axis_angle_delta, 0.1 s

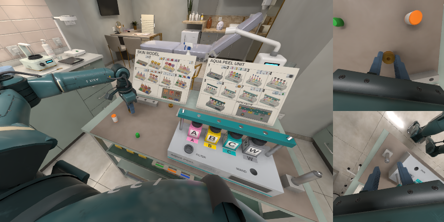R 348 -352 225, 0 0 -100, -76 65 0, 43. L 458 373 68, 0 0 -100, 50 87 0, 28. Base. Camera 107 30 478, 68 26 -68, 36 -93 0

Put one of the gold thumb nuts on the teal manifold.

right position: 0.0 0.0 0.0
left position: -0.7 -5.1 3.3; rotation: -0.01 0.03 1.00 16.5; gripper: 1.9
base: 0.0 0.0 0.0
